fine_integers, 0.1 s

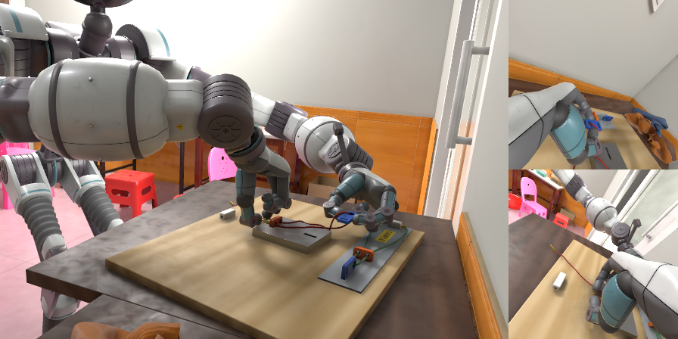R 812 -26 807, 0 9 -100, -2 100 9, 3, tips 24 41 133, 27 75 135, 9 54 92. L 946 40 831, 3 -93 -37, -100 -3 0, 7, tips 24 -37 134, 27 -74 136, 9 -56 79. Base. Camera 1256 -577 1078, -63 74 -24, 75 66 6
81185,-2635,80714,-308,31362,1369,309,2380,4098,13319,2662,7505,13534,864,5389,9228,94562,4026,83079,15062,-14616,10223,732,2415,-3749,13368,2699,-7431,13551,913,-5612,7850,0,0,0

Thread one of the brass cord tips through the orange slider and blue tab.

81224,-2585,80715,-307,31365,1364,60,2380,4348,13319,2662,7255,13534,863,5400,9204,94564,4038,83055,15062,-14614,10222,0,2506,-4401,13155,2764,-6875,13284,915,-5621,7852,-1,4,-1
